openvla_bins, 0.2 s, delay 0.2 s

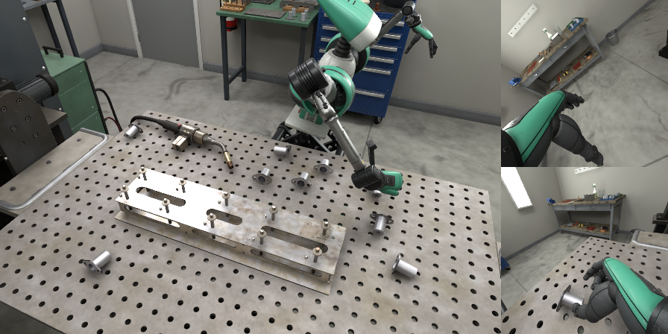R 454 44 1206, 8 12 99, 99 7 -9, 32, tips 15 14 124, 15 79 125, 6 44 74, -10 40 66, -21 39 59. L 830 -558 1736, 0 77 64, -92 -25 30, 96, tips 15 12 123, 21 -106 124, 4 -106 125, -13 -107 122, -28 -104 102. Base. Camera 916, 0 -77 -64

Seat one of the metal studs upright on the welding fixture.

128 130 132 128 128 129 85 128 128 128 128 128 128 128 128 128 128 128 128 128 128 128 128 128 128 128 128 128 255 128 128 128 128 128 128 128 128 128 128 128 128 128 128 128 128 128 128
